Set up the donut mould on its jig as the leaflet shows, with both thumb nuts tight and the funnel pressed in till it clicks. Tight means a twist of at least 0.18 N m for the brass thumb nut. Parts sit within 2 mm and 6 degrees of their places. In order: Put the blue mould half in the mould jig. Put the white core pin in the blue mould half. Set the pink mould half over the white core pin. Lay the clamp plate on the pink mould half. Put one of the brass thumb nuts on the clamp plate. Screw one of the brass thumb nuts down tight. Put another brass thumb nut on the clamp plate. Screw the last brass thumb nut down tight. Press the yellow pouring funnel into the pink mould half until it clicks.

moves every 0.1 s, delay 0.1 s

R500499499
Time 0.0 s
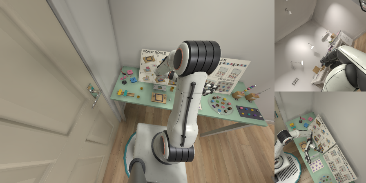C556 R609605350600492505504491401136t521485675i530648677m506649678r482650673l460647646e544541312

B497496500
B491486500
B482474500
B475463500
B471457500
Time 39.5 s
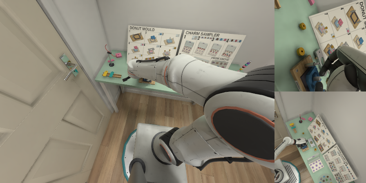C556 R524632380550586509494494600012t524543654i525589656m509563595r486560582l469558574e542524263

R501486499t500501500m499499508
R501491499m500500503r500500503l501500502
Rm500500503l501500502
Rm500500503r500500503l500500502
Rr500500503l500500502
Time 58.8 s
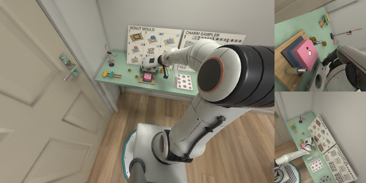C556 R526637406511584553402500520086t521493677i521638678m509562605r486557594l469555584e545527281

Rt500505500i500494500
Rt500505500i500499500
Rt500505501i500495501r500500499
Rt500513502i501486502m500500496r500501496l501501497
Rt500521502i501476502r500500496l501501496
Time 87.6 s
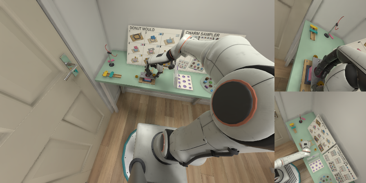C556 R531623376500600500417500555027t525544676i534592678m509593678r486557594l470556585e544524267

R504500504499486500500t497497500
R501500500500476500500
R500500500500468500500
R500500500499464500500
R500500500499463500500
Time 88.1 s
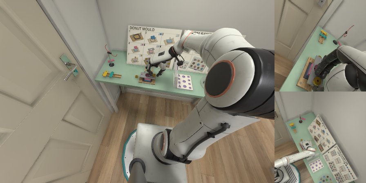C556 R533623378500600501402500517030t522541676i534592678m509593678r486557594l470556585e547527283

R500500500499467500500
R500500500498475499500
R500501500497482501500
R501502500497486505500
R502502500497491506500
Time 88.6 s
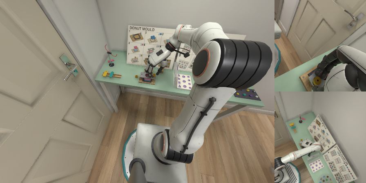C556 R533623378498600500405498468030t522541676i534592678m509593678r486557594l470556585e549532297

hold
R500500499499499501500
hold
hold
Rt500504500i500496500m500495500
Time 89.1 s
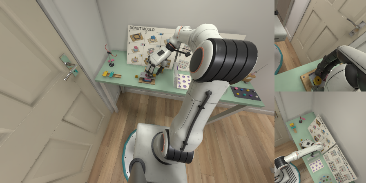C556 R533624378493600497408493462030t522541676i534592678m509593678r486557594l470556585e550534299

hold
Rt500504500i500496500m500495500
Rt500503500i500495500m500495500
Rt500503500m500495500
Rt500498500i500501500m500495500
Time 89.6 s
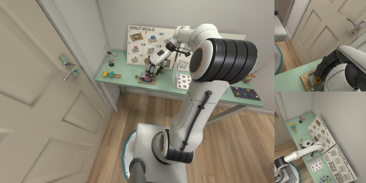C556 R533624378493600497408493462020t522545677i534587678m509584679r486557594l470556585e550534299

Rt500506498i499497499m500497498r500500499l500500499
Rt502520494i498490497m500492496r500500496l500500497
Rt503530489i497484495m500487493l501500496
Rt502523492i498488496m500490495r500500496l501501496
R500499498500504500500i498487496m499489495r500500496l501501496
R500499498500510500500r500501496l501501497
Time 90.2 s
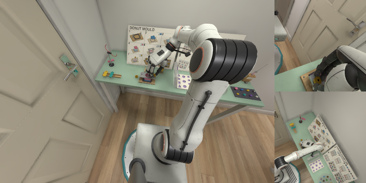C556 R533624378493600497407493465015t521548676i534585678m509583677r486557588l470556579e550533299

R501499498500517500500t503524492m499489495r500501496l501501497
R501499498501523500500t505528490i497486495m500487494r500501496l500501497
R500499498501526500500t507531488i497484494m500485493r500501496l500501497
R500499498501527500500t509533488i496483494r500501496l500501497
R501499498502528500500l500501497
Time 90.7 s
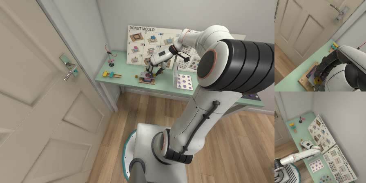C556 R533624378493600499400493506014t517548675i534583677m509584677r486559582l470558574e549529287

R501499498502527499500t511533487i496485494m498484492r499502498
R500499498502527499500
R500499498502528500500t513533487m499483492r499502499
R500499498502528500500
R500499498501528500500t516532488m500485493r500501499
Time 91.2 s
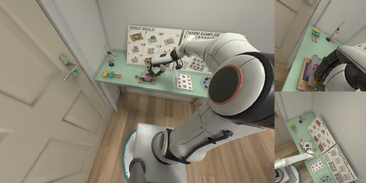C556 R533624377494600503416493554012t514549675i534583677m508583677r485561580l469559572e545525269

R500499498501524499500
R500498499502518499500t518532488i497484494
R500498499502512499500
R500499499501506499500t520533487i496484494
hold
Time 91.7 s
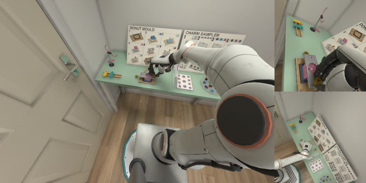C556 R533624377496600505435494576012t514550675i535583677m508583677r486561580l469559572e542524259

hold
Rt516525492i497487496m499488495
R500499498t505509498i499495498m500496498
R500499498500501500500t499500500i501500500m500501500
Rt500499500i500501500m500502500
Rt501498500i500501500m500502500
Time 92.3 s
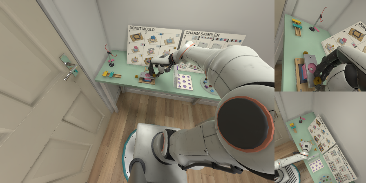C556 R533624377496600505435493576016t512548675i535585678m508585677r486561580l469559572e542524258

Rt501498500i499502500m500502500
Rt502494500i499505500m500506500r500499502l500499502
Rt505493501i499508500m501509500r500500505
Rt506494501i499506500m501506500r500498505l501498507
Rt505497501r500495506l501499505
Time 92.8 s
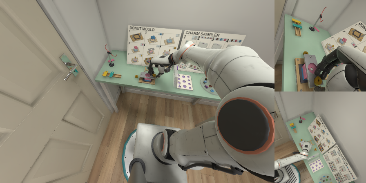C556 R533624377496600505435494576032t518540676i534593678m509594678r486560584l469557576e542524258

Rr500497506l502497505
Rt502500500r500498505l501498504
R500498500500498500500t501500500l501499504
R501498500500489500500r500500503
R501499500500480500500l500500502
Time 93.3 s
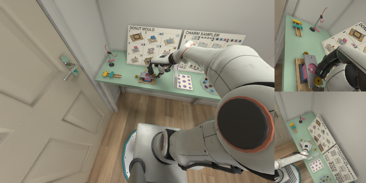C556 R533624377496600505430494571033t521539676i533594678m509594678r486556591l470555583e543524260

R501500501499475500500r500501502l500501502
R501501501499474500500
R501501501499474501500
R501500500499475501500
R501500500498475500500
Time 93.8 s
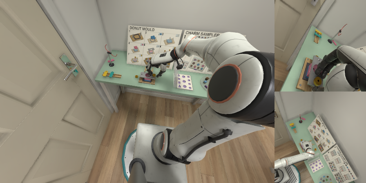C556 R533624377494600503405493531033t521539676i533594678m509594678r486557594l470556585e547526276

R500500500498474500500
R500501501498474500500
R500501501498477500500
R500500500499486500500
R501499499499495500500
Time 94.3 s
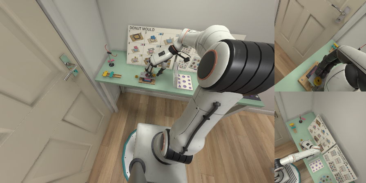C556 R533624377494600500401494490033t521539676i533594678m509594678r486557594l470556585e549530290

R501499499
hold
Rt501502500i500497500m500498500
Rt501504500i500495500m500496500
Rt500504500i500495500m500496500
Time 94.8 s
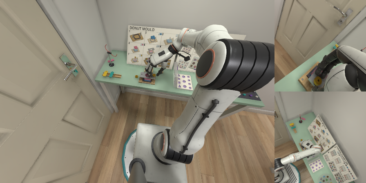C556 R533624378494600499401494489029t521541676i533591678m509592678r486557594l470556585e549530291

Rt500504500i500495500m500496500
Rt500503500i500495500m500496500
Rt500503500i500495500m500496500
Rt500503500i500494500m500496500
Rt500499500i500500499m500496500
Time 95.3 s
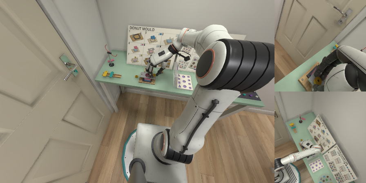C556 R533624378494600499401494489019t522545677i534585679m509586678r486557594l470556585e549530291

Rt500506498i499496498m500498499l500500499
Rt502520494i498490496m499493496r500501497l500500497
Rt503531490i497484495m499487494r500500496l501500496
Rt502524492i498487496m499490495r500500496l501501496
R500499499500501500500i498487496r500500496l501501496
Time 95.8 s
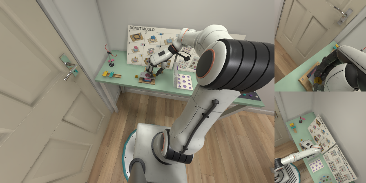C556 R533624378494600499401494489015t521548676i534584678m509585677r486557590l470556581e549530291

R500500499500506500500r500500496l501501497
R500499499501513500500m500490496r500501496l501501497
R500499499501519500500r500501496l500501497
R500499498501523500500t504524491i497487495m500489495r500501496l500501497
R500499498501525500500t506523493i497488496m500490496r499501496l500501497
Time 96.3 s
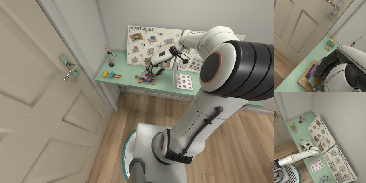C556 R533624377494600500402494516014t518548676i534583678m509585677r486558583l470558575e548527283

R500499499501525500500l500501497
R500499499502525500500t510524492i497488496m499488495r499502498
R500499500502525500500t512528490i497487496m499486494
R500499500502525499500t512532488i496486495m499484493r500502499
R501499501502525499500t511534487m499483492
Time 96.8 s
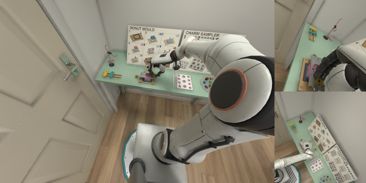C556 R533624377494600502420494560014t517548676i534580677m509586678r486560580l469559572e544524266

R501499501502520499500
R501499500501515499500t513534487i497486494
R501499500501508500500
Rt515533487i496485494
hold
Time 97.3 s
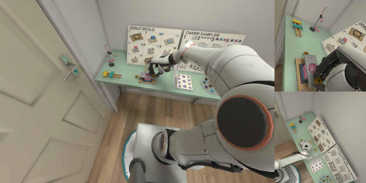C556 R533624377495600504435494576013t515549675i535581677m508585677r486561580l469559572e542524259

hold
Rt508517495i498492497m500492496
Rt500501500i501500500m500499500
Rt500499500i500501500m500501500
Rt500499500i500501500m500501500
Rt501499500i499502500m500502500
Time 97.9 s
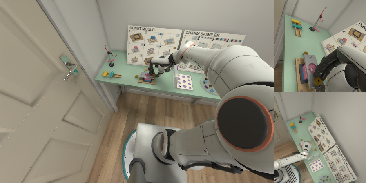C556 R533624377495600505435493576017t514546676i536583678m508587678r486561580l469559572e542524258

R500499500t501498500i499502500m500503500
Rt504492500i500510500m500507500r500499502l500498504
Rt506492500i500511499m500505500r500497509
Rt505496501i499507500l501497505
Ri499501500r500499504l501499506
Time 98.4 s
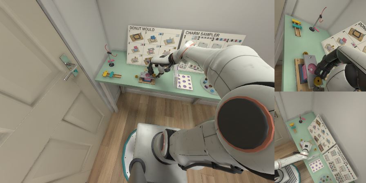C556 R533624377496600505435493576034t520538676i535595677m508593678r486558587l469556577e542524258

Rr500500503l501499505
Rr500500503l501500505
Rm501501500r500500503
Rr500500503l500500502
hold
R501496499m500499500r500500502l500500501
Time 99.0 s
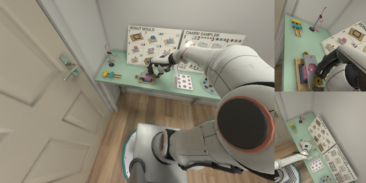C556 R533624377496600505435494576034t521539677i534594678m509594678r486557592l470556584e542524258

R501490499
R499481500500501499500
R497472501
R489472503500505499500
R477478506499511498500
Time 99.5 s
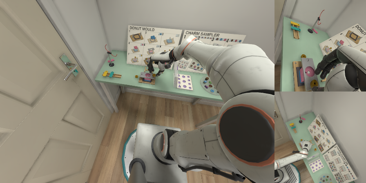C556 R532615378497600505437494577033t521539677i534594678m509593678r486558594l469556585e542524253

R468488507499513497500
R467496508500514496500
R468503508501514497500
R468505508501513497500
R469506507500512497500t500501500
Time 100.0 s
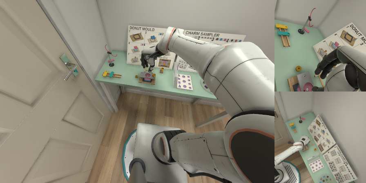C556 R516612382504600503458499591033t521539677i534594678m509593678r486558594l469556585e544524253

R469508507501513497500
R469514507501513497500
R470519507500512498500
R477526506500509499500
R486529503501506499500
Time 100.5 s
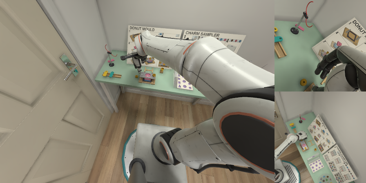C556 R500619386510599500481502598032t521540677i534594678m509593678r486558594l470556585e541524264

R494525500
R499517499501501500500
R501508499
hold
R501500499
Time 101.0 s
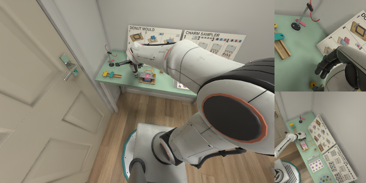C556 R497629387511599500486501599032t521540677i534594678m509593678r486558594l470556585e540524267

hold
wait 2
R502504499
R504508498500500501500
R505511498
R504510498
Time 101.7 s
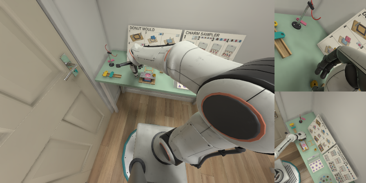C556 R498632386511599500485501599032t521540677i534594678m509593678r486558594l470556585e540525268

R503510498
R503508499
R503506500
R502505500
hold
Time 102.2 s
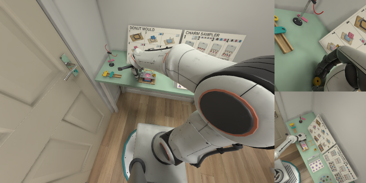C556 R499637386510599500485501599032t521540677i534593678m509593678r486558594l470556585e539525269

hold
Rt500503500i500499501m500497500
Rt500505500i500497501m500495500
Rt500505500i500496500m500495500
R501502498t500505500i500494500m500495500
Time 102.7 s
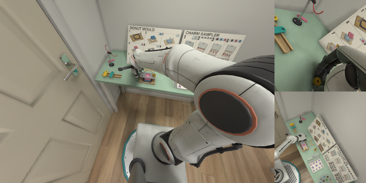C556 R499637386510599501486500599024t521544677i534591678m509588678r486558594l470556585e539525269

Rt500505500i500494500m500495500
R501502498499500500500t501500500i499494500m500495500
Rt500499500i499493500m500500499
Ri500493499m500501499
Rt500507498i500497499m500497499
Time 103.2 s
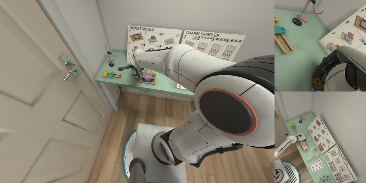C556 R499637386510600501486501599020t521544677i534584679m509586678r486558594l470556585e539525269

Rt501515496i499496498m499493498r500500496l501500497
Rt502520494i498493497m499491497l501501496
Rt502520494i498492497m499491497r500500496
R501501499t502518495i498491497r500500496l501501496
R500497499r500500496
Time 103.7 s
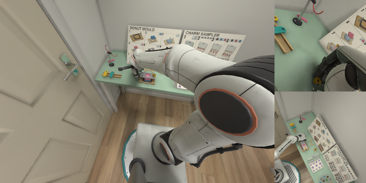C556 R499637386510600501486501599016t521547676i534585678m508584678r486558588l470557580e539525269

R499491499m500491496r500501496l501501497
R498486500r500501496l500501497
R498483500t502512497i499494498m500494497r500501496l500501497
R499482500r499501496l500501497
R502480499r499501497l500501497
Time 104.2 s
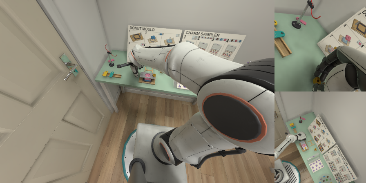C556 R498630386510599500486501599016t522547677i534585678m509584678r486559582l470558575e540524267

R511474496t501513496r499502498
R520471492
R526476490501500500500t501514496i499493498r500502499l500500499
R526485490t501515496i498492498m500492497
R517497493t501517495i498491497
